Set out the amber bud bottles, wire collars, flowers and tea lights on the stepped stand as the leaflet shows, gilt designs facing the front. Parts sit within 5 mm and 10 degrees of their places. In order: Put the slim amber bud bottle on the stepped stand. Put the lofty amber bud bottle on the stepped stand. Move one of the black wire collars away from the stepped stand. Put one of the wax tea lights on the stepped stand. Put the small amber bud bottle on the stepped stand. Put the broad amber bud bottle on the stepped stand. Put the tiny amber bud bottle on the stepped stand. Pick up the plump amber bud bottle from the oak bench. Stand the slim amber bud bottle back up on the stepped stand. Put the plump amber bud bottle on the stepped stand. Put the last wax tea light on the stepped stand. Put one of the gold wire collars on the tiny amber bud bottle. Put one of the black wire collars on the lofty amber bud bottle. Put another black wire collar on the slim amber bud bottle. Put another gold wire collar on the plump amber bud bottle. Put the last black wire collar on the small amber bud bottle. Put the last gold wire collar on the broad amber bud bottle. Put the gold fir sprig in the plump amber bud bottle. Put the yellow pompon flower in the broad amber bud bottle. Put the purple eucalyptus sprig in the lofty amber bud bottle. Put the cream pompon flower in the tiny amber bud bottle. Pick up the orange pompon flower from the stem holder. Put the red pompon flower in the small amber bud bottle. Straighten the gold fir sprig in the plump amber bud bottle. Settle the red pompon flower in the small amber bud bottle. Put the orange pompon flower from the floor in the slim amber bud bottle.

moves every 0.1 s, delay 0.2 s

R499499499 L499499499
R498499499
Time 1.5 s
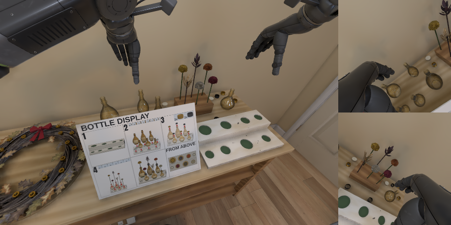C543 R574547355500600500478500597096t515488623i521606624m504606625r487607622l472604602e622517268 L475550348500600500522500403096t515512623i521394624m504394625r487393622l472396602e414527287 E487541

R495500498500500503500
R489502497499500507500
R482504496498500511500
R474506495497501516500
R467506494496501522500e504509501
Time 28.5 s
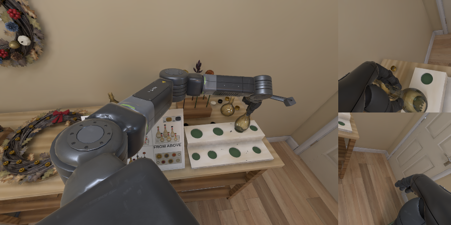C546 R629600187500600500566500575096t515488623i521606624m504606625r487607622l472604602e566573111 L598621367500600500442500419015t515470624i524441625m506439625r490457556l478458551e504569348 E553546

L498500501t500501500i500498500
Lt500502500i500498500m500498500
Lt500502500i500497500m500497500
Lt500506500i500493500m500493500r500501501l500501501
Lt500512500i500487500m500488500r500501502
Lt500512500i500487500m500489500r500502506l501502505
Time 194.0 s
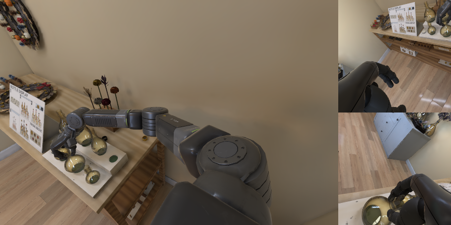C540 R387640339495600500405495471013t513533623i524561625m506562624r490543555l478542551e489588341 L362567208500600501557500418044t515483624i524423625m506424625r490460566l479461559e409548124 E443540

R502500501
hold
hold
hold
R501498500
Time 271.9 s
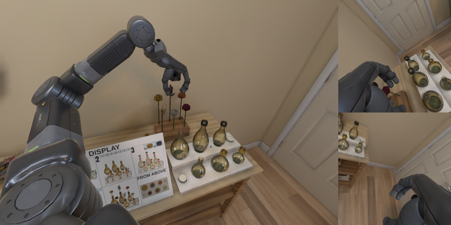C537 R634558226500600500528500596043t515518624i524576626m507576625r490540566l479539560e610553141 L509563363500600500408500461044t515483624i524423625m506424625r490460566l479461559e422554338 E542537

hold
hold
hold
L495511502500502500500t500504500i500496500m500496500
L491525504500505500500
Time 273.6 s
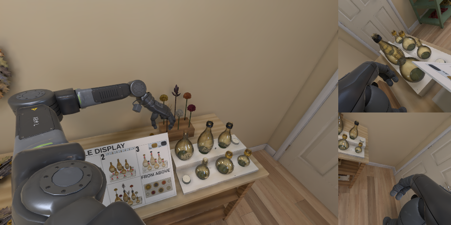C537 R634558223500600500530500595043t515518624i524576626m507576625r490540566l479539560e609553139 L492618372500600499400500500052t515487624i524420625m506420625r490460566l479461559e408558328 E543537

L481553509500511500500
L481552509500510500500
L483552508501509500500e515517510
L486551506501508500500e517518510
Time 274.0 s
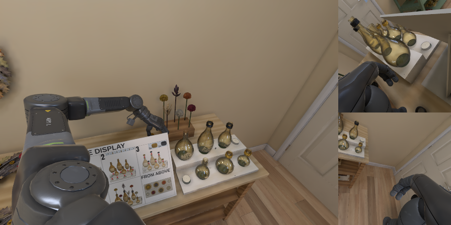C537 R634558223500600500530500595043t515518624i524576626m507576625r490540566l479539560e609553139 L484640375500600499401500514052t515487624i524420625m506420625r490460566l479461559e411563330 E543537

L492541504
L496530501500503501500
L499515500
hold
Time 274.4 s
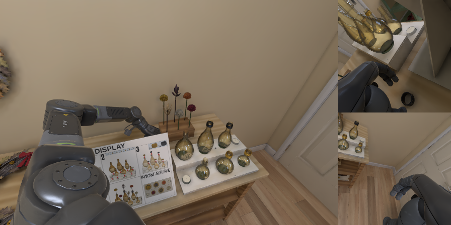C537 R634558223500600500530500595043t515518624i524576626m507576625r490540566l479539560e608553139 L479659377500600500403500523052t515487624i524420625m506420625r490460566l479461559e418570334 E543537

L500499500
hold
hold
hold
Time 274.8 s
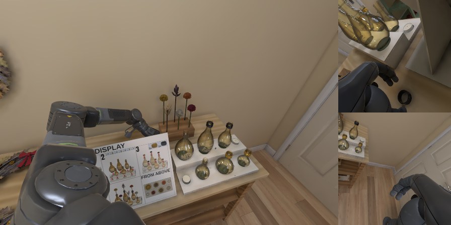C537 R634558223500600500530500595043t515518624i524576626m507576625r490540566l479539560e608553139 L479662378500600500403500524052t515487624i524420625m506420625r490460566l479461559e419572334 E543537

hold
L501499500
hold
L501499500
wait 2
L500508500
L500516500500499499500
L500521500
L500517501
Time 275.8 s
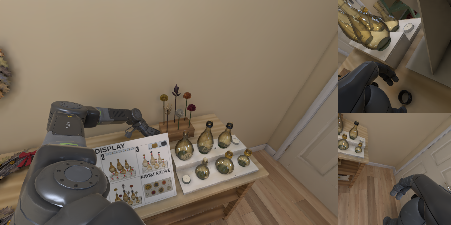C537 R634558223500600500530500595043t515518624i524576626m507576625r490540566l479539560e608553139 L479663378500600500403500524052t515487624i524420625m506420625r490460566l479461559e420573334 E543537

L500511500
hold
hold
Lt500496500i500503500m500502500
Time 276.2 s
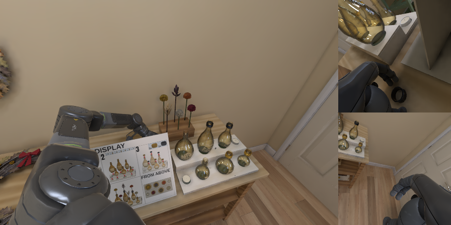C537 R634558223500600500530500595043t515518624i524576626m507576625r490540566l479539560e608553139 L479670378501600500403501523052t515487624i524420625m506420625r490460566l479461559e422577335 E543537

Lt500491500i500508500m500508500
Lt500487500i500512500m500511500
Lt500499500i500501500m500501500
Lt501491499i500503500m500503499r500500499l500499499
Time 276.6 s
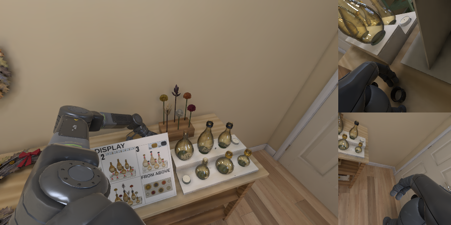C537 R634558223500600500530500595043t515518624i524576626m507576625r490540566l479539560e608553139 L479670378501600500403501523042t515482624i524425625m506424625r490460566l479461559e422577335 E543537

Lt500501500i500501500m500502500r500500501l500500501
Lt500497500i500504500r500500501l500500501
Lt500499501i500504500m500503501r500500501
Lt501493499m500502499r500500499
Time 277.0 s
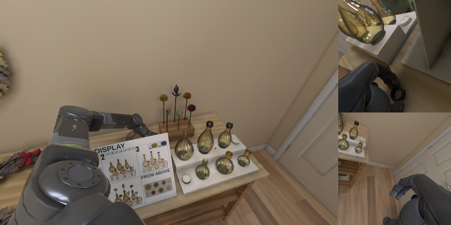C537 R634558223500600500530500595043t515518624i524576626m507576625r490540566l479539560e608553139 L479670378501600500403501523031t515476624i524429625m506429625r490460566l479461559e422577335 E543537

Lt502479494i499510498m500509497r500500497l501499498
Lt503467487i498516495m499515494
Lt503471489r500500497l501500497
Lt502474490i498516495r500500497l501500497
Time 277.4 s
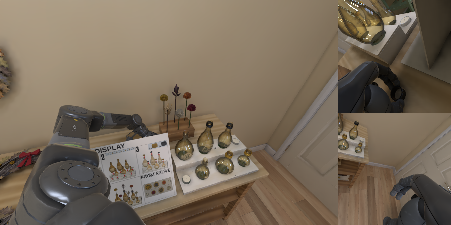C537 R634558223500600500530500595043t515518624i524576626m507576625r490540566l479539560e608553139 L479670378501600500403501523025t516472623i524431625m506432624r490460565l479461559e422577335 E543537

Lt502477492i498515496m500513496r500500497
Lt501479494i498513497m501511497r500500497l500500498
Lt501483495i499510497m501508497r500500497l500500498
L501492500t500489497i499506498m501505498l500500498
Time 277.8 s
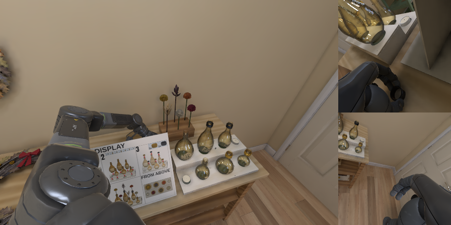C537 R634558223500600500530500595043t515518624i524576626m507576625r490540566l479539560e608553139 L479670378501600500403501523024t516472623i524432625m505432625r490460562l479461555e422577335 E543537

L501480500t500492498i499504499m500503499r500499497l500499498
L500464500t500495499i499503500m500502500l500499498
L500451500500499500500t500494498i499504499m500503499
L500443500t500491498i499506499m500505499r499499499l500499499
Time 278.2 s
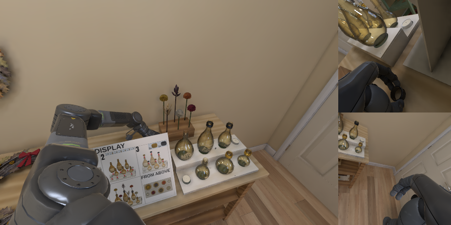C537 R634558223500600500530500595043t515518624i524576626m507576625r490540566l479539560e608553139 L479665378500600500403501523026t515473624i524432625m506432625r490460558l479460553e421575334 E543537

L500440500500499500500t500491498l500499499
L502439499500498500500t501488497i499507498m500506498r500499499
L505440497t501487497r500499499
L510442494500498500500t501488497i499506498m500505498
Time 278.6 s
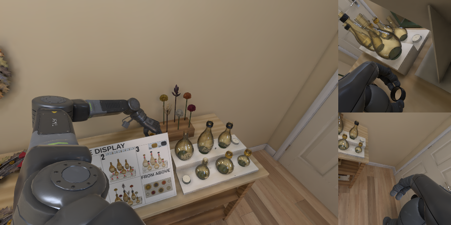C537 R634558223500600500530500595043t515518624i524576626m507576625r490540566l479539560e609553139 L479642378501600500402500521026t515473624i524432625m506432625r490459557l478459552e413565331 E543537

L516444491500498500500t501489498i499505499r500499499
L523448487499497500500
L531452483499497500500t501487497i499506499
L536459479499497501500
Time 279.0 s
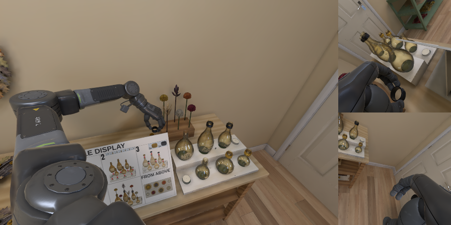C537 R634558223500600500530500595043t515518624i524576626m507576625r490540566l479539560e609553139 L484619375501600501402500518026t515473624i524433625m506432625r490458556l478459551e409559328 E543537

L541464476500497500500t501490498i499505499m500504499
L545472474500496500500t500492498i499504499m500503499
L548479472500496500500t500494498i499503499e519503516
L550489471499495500500t500495499m500502499e524503518
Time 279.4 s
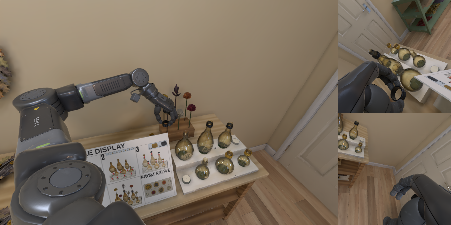C537 R634558223500600500530500595043t515518624i524576626m507576625r490540566l479539560e609553139 L499603366500600501401500514026t515473624i524432625m506432625r490457556l478459551e410559330 E543537

L550498471500495499500r500500501
L550509471500495499500t501491498i499505499m500504499
L548517471500495500500t501486496i499507498m500506498
L544527473499495500500r499500500
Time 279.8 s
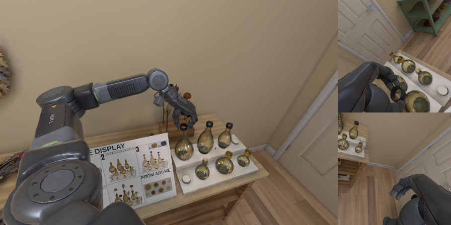C537 R634558223500600500530500595043t515518624i524576626m507576625r490540566l479539560e608553139 L519600354500600501400500507027t515474624i523432625m506432625r490457556l478459551e420561336 E543537

L540536476500495499500i499508498m500506498r499499499
L532542481500496499500t501486497m500507498
L522549486500497500500
L512546493500498500500t501485496e514515502
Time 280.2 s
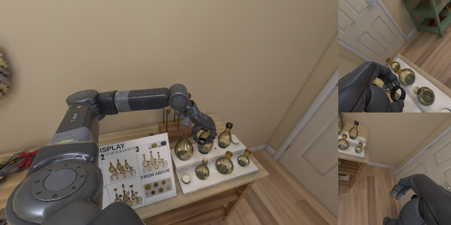C537 R634558223500600500530500595043t515518624i524576626m507576625r490540566l479539560e608553139 L536612344500600500400500500025t515473624i524432625m506432625r490457556l478459551e433567343 E543537

L505537497t501486496
L500523500t501489497i499506499m500505499
L499511500t501491498i499505499m500504499
Lt500492498
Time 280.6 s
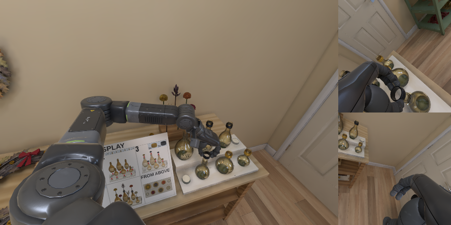C537 R634558223500600500530500595043t515518624i524576626m507576625r490540566l479539560e608553139 L541628340500600500400500498025t515473624i524432625m506432625r489457556l478459551e440573344 E543537

Lt500493499i499505499m500504499
L499499500t500494499i500504499
L499499500500499500500m500503499
Lt500494498i500503499m500502499r500501500
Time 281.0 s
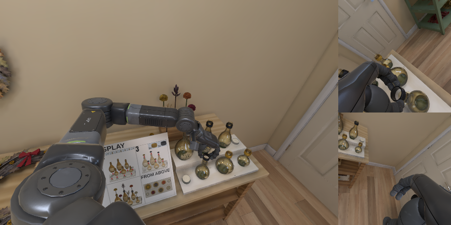C537 R634558223500600500530500595043t515518624i524576626m507576625r490540566l479539560e608553139 L541630341500600500400500498026t515474624i523432625m506432625r489457556l478459551e440574344 E543537

L499503500t500496499r500501501l501500501
L499509501i499502499m500501499r500501502l501501502
L499513501t501493498i499504499m500503499
L499514500t501488497i499506499m500505498
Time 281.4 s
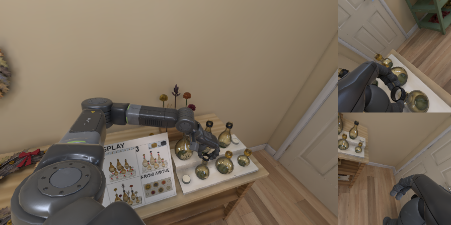C537 R634558223500600500530500595043t515518624i524576626m507576625r490540566l479539560e608553139 L541631341500600500400500497027t515474624i524432625m506432625r490458557l478459552e440574344 E543537

L499514500t502483496i499508499m500508498r500500499l500499499
L500514500t502482495i499510498m500509497r500499498
L499511500t501491498i499505499m500504499r500500499
L499505500t500501500i500500499m500499500r500500501l500501501
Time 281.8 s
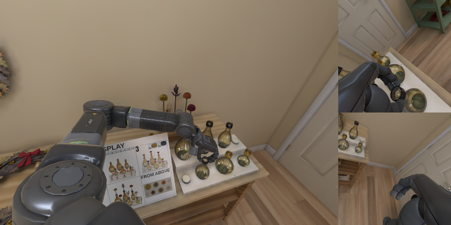C537 R634558223500600500530500595043t515518624i524576626m507576625r490540566l479539560e608553139 L541637341500600500400500497025t515473624i524432625m506432625r490458558l478459552e440576343 E543537

Lt500502500i500499500l500501501
Lt500502500i500498500m500498500
Lt500502500i500497500m500498500
Lt500503500i500497500m500497500
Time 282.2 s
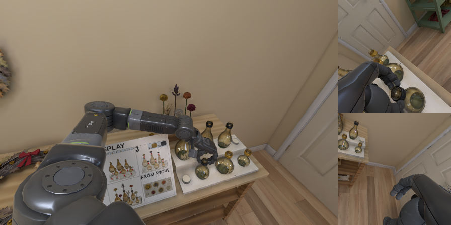C537 R634558223500600500530500595043t515518624i524576626m507576625r490540566l479539560e608553139 L541639341500600500400500497029t515475624i524431625m506431625r490458558l478459553e440578343 E543537

Lt500506500i500494500m500494500r500501502l501500502
Lt500506500r500501504l500500502
Lm500496500r500500504l501502503
Lr500499503l501502503
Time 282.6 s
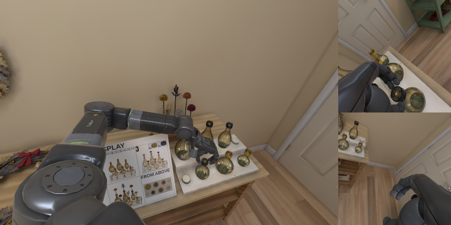C537 R634558223500600500530500595043t515518624i524576626m507576625r490540566l479539560e608553139 L541639341500600500400500497037t515479624i524427625m506426625r490458559l478460554e440578343 E543537

Lr500500502l501501503
Lr500500502
Lt500501500l500500502
Lr500501501
Lr500501501l500500502
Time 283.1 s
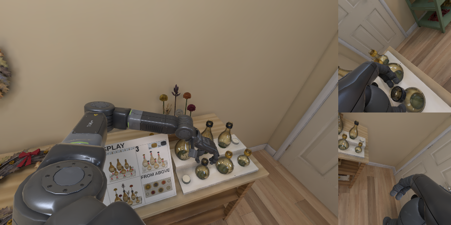C537 R634558223500600500530500595043t515518624i524576626m507576625r490540566l479539560e608553139 L541639341500600500400500497043t515482624i524424625m506424625r490458564l479461558e440578343 E543537

hold
Lr500501501
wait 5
L499489500t500504500i499495500m500496500
L498476501
L496463504500498500500
L492458508500496500500i500499500
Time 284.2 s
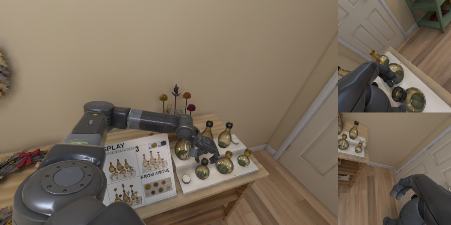C537 R634558223500600500530500595043t515518624i524576626m507576625r490540566l479539560e608553139 L541636340500600500400500497047t515484624i524422625m506422625r490460566l478461560e440577343 E543537

L483457517500491500500
L475459525500487500500
L470461530500484500500
L469461531500484500500
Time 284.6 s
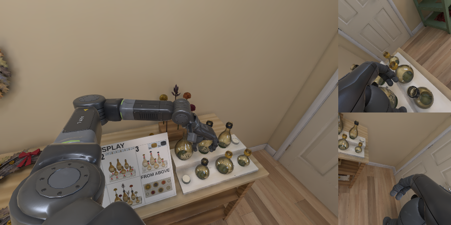C537 R634558223500600500530500595043t515518624i524576626m507576625r490540566l479539560e608553139 L536620346500600500401500488052t515486624i523420625m506420625r490460566l478461560e435571343 E543537

L469462532500484500500
L469462532500484500500
L469464532500483500500
L467465533500483501500
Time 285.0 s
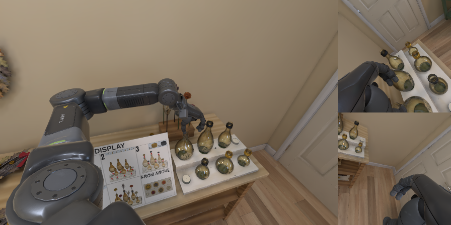C537 R634558223500600500530500595043t515518624i524576626m507576625r490540566l479539560e608553139 L524604358500600500406501466052t515487624i523420625m506420625r490460566l478461560e425564339 E543537

L466468535500484501500
L465470536500484500500
L464474537500485500500
L463477538500485500500
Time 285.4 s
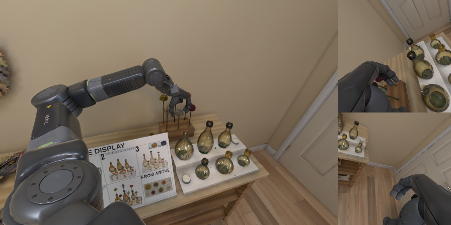C537 R634558223500600500530500595043t515518624i524576626m507576625r490540566l479539560e608553139 L510591372500600501416500445052t515487624i523420625m506420625r490460566l478461560e418559335 E543537

L462482539500485501500
L462487540500486501500
L461493541500487500500
L460500541500487500500
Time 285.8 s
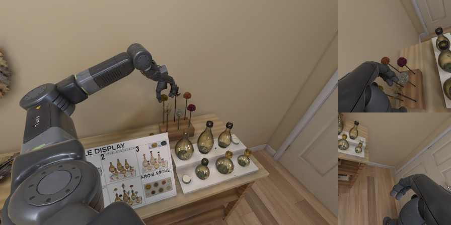C537 R634558223500600500530500595043t515518624i524576626m507576625r490540566l479539560e609553139 L495582387500600500430500429052t515487624i523420625m506420625r490460566l478461560e414557332 E543537

L463513538501486500500
L467525535501486501500
L474538527501488501500
L480547520500489500500
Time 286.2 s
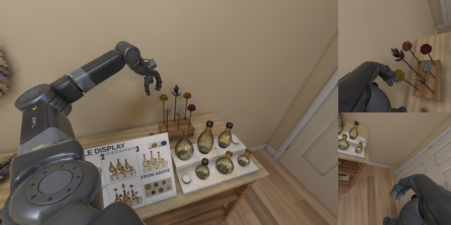C537 R634558223500600500530500595043t515518624i524576626m507576625r490540566l479539560e609553139 L480584403501600500445500417052t515487624i523420625m506420625r490460566l478461560e412557331 E543537

L488553512500491500500
L493556507501492500500
L498557503501493500500
L500557501500494500500e503505503
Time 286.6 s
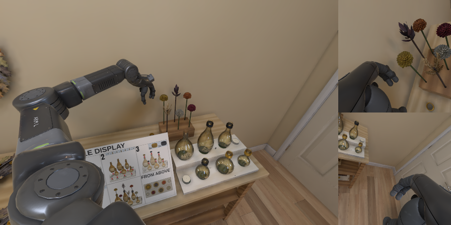C537 R634558223500600500530500595043t515518624i524576626m507576625r490540566l479539560e609553139 L472604411500600500457500410052t515487624i523420625m506420625r490460566l478461560e411558330 E543537

L501558500500494500500e506507505
L501556500501494500500e509508507
L501558499501495500500
L501556499500495500500
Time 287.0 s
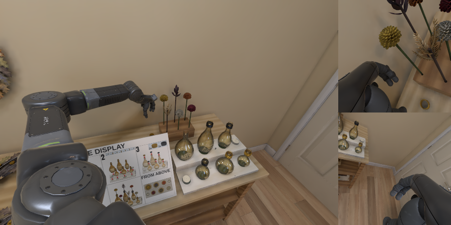C537 R634558223500600500530500595043t515518624i524576626m507576625r490540566l479539560e608553139 L471628412500600500466500406052t515487624i523420625m506420625r490460566l478461560e412561331 E543537

L500556499500494500500
L500553500500494500500
L500542500501496501500
L501530500501497501500
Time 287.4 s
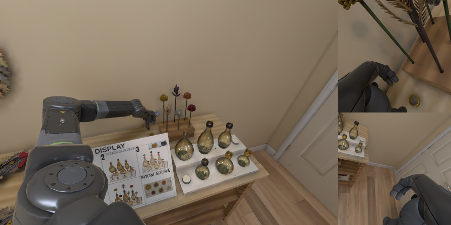C537 R634558223500600500530500595043t515518624i524576626m507576625r490540566l479539560e608553139 L472651411500600500473500404052t515487624i523420625m506420625r490460566l478461560e418567334 E543537

L501515500
hold
L500499500500500500500
hold
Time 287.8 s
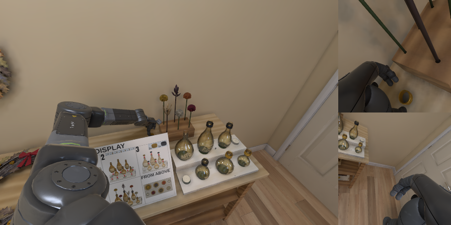C537 R634558223500600500530500595043t515518624i524576626m507576625r490540566l479539560e608553139 L472662411500600500476500403052t515487624i523420625m506420625r490460566l478461560e422574336 E543537

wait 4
L500498499
hold
L501499500
hold
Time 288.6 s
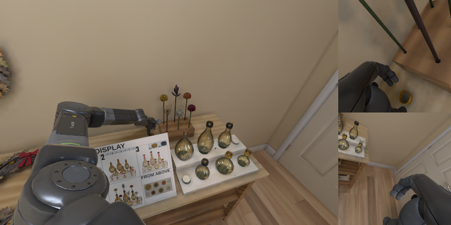C537 R634558223500600500530500595043t515518624i524576626m507576625r490540566l479539560e608553139 L472662411500600500476500403052t515487624i523420625m506420625r490460566l478461560e422574336 E543537

hold
hold
L500507499
L500515499
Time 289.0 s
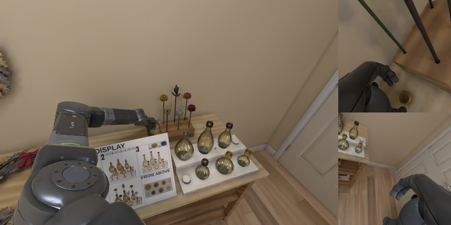C537 R634558223500600500530500595043t515518624i524576626m507576625r490540566l479539560e608553139 L472662411500600500476500403052t515487624i523420625m506420625r490460566l478461560e422574336 E543537

L500520499499500500500
L500517500
L500510500
L500503500
